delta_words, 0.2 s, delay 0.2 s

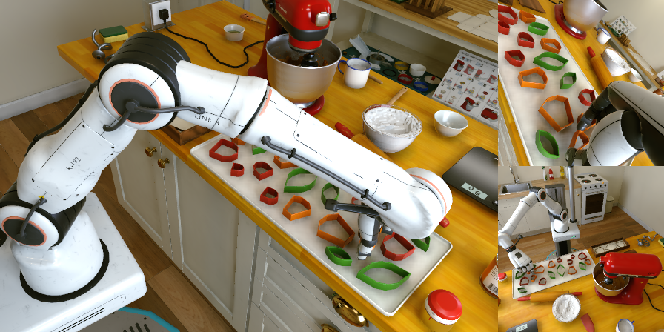R 282 690 550, 1 100 -1, 25 0 97, 19, tips 22 36 177, 21 93 178, 9 61 96, -14 57 86, -30 57 78. Base. Camera 1649, 4 67 74, 100 -6 0

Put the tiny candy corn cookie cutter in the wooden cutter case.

R left 37 up 38 away 38 ccw 7 close 15t500507499i500494499m500501496r500502496l500501497 B500500500
